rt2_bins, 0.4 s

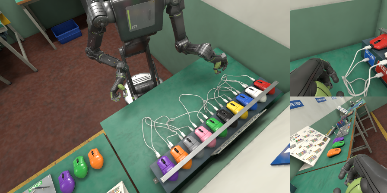R 409 -258 101, 92 16 -35, 17 -99 -1, 10, tips 18 29 106, 18 64 107, 6 43 74, -10 40 66, -22 39 60. L 467 386 120, 47 14 -87, 26 -97 -1, 9, tips 18 -30 106, 18 -64 107, 6 -44 74, -10 -40 67, -22 -39 60. Base. Camera 841 -229 855, -47 13 -87, 35 93 -5

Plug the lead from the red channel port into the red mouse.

0 128 128 128 128 128 128 229 128 128 128 128 128 128 128 128 128 128 128 128 128 128 128 127 125 128 128 128 128 229 128 128 128 128 128 128 128 128 128 128 128 128 128 128 128 128 128 128
